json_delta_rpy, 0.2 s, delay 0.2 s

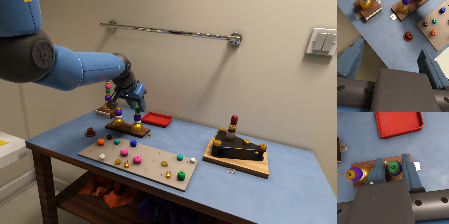R 597 -150 115, 64 3 -77, 5 -100 0, 32. L 464 120 239, 45 -45 -77, -70 -71 0, 94. Camera -67 -547 399, 86 35 -36, 41 -91 10

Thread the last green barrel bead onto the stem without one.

{"right": {"position": {"x": -40.4, "y": -12.3, "z": -1.7}}}
